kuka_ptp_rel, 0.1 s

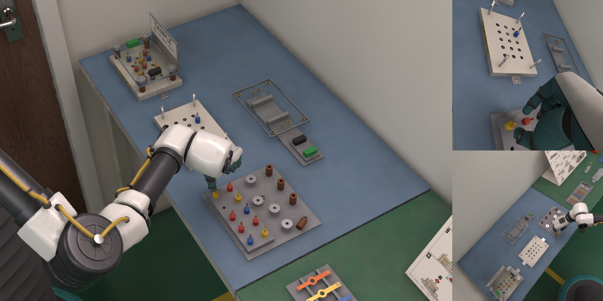R joints -14 57 103 63 -48 -15, 397 -438 78, 0 0 -100, 93 37 0, 10, tips 15 29 124, 15 65 126, 6 43 74, -10 40 66, -21 39 60. Torso joints 447. Base. Camera -352 -929 1145, 58 36 -74, 52 -85 -1

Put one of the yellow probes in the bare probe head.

PTP_REL {A1 1.00, A2 -2.13, A3 -1.67, A4 -0.70, A5 -0.50, A6 -1.94}
